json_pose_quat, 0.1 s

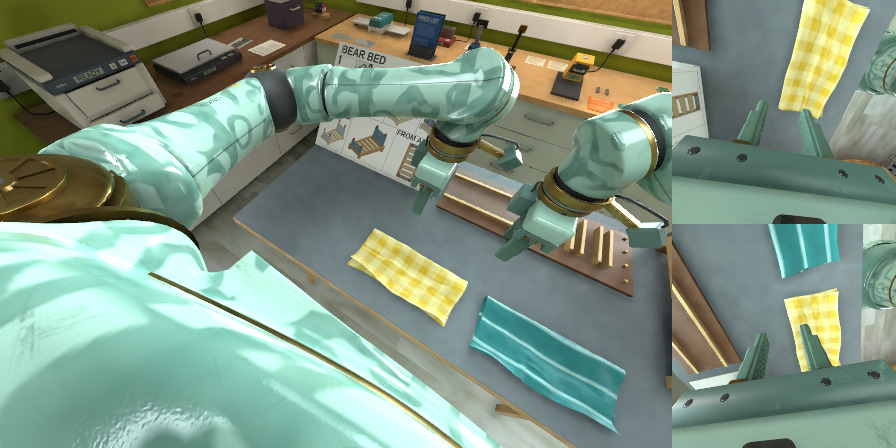R 442 -76 178, -1 -1 -100, -100 0 1, 40. L 441 86 181, -1 0 -100, -100 -2 1, 40. Base. Head 37 56. Camera 97 42 544, 44 34 -83, 60 -80 0
{"right": {"position": [0.442, -0.076, 0.178], "rotation": [0.004, 0.707, -0.707, 0.000], "gripper": 0.040}, "left": {"position": [0.441, 0.086, 0.181], "rotation": [0.002, 0.713, -0.701, -0.003], "gripper": 0.040}, "base": [0.000, 0.000, 0.000], "head": [0.649, 0.981]}

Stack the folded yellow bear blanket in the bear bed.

{"right": {"position": [0.435, -0.064, 0.149], "rotation": [0.005, 0.710, -0.704, 0.000]}, "left": {"position": [0.434, 0.099, 0.151], "rotation": [0.002, 0.716, -0.698, -0.004]}}
